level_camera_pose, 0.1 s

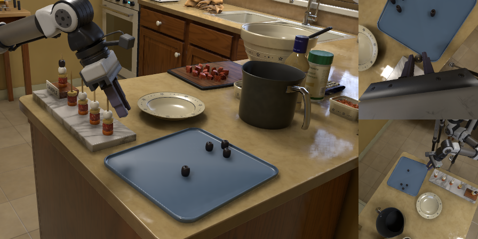R -99 354 826, 47 88 -4, -7 -1 -100, 21. Camera 466, 3 41 91, 100 -7 0
R475589456547588496493499400021

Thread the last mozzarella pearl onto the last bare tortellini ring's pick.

R468581464547588502506499400019
